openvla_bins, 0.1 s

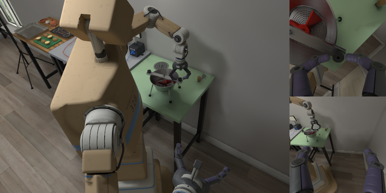R 167 183 618, 46 -32 83, 86 38 -34, 126, tips 0 -74 146, 0 74 147. L 226 -108 1350, 10 71 70, 99 -8 -7, 33, tips 0 25 130, 0 -25 131. Base. Camera 1046, -10 -70 -70

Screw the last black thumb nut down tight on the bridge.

128 128 128 128 128 128 255 128 128 128 128 128 128 128 128 128 124 99 100 68 128 128 128 128 128 128 128 128 128
